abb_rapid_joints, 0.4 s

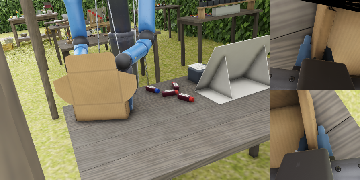R joints -16 -2 92 -6 -67 15, 497 -121 26, 41 1 -91, 3 -100 0, 13. L joints -15 7 84 -1 -87 16, 481 111 24, 7 -1 -100, 2 -100 1, 17. Torso joints 768. Base. Camera 1475 331 536, -91 -16 -39, -13 99 -11
T_ROB_R: MoveAbsJ [-15.7,-2.5,92.3,-6.0,-66.5,15.2], vmax, fine, tool0;
T_ROB_R: g_MoveTo 13.2;
T_ROB_L: MoveAbsJ [-14.9,7.1,84.2,-0.6,-87.3,16.1], vmax, fine, tool0;
T_ROB_L: g_MoveTo 17.4;
Set_torso [767.9];
Set_base [0.0,0.0,0.0];

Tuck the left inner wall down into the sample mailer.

T_ROB_R: MoveAbsJ [-15.8,-2.7,92.1,-6.3,-65.4,15.5], vmax, fine, tool0;
T_ROB_R: g_MoveTo 4.3;
T_ROB_L: MoveAbsJ [-15.0,7.0,84.2,-0.8,-87.2,16.2], vmax, fine, tool0;
T_ROB_L: g_MoveTo 8.0;
Set_base [0.0,0.1,0.0];
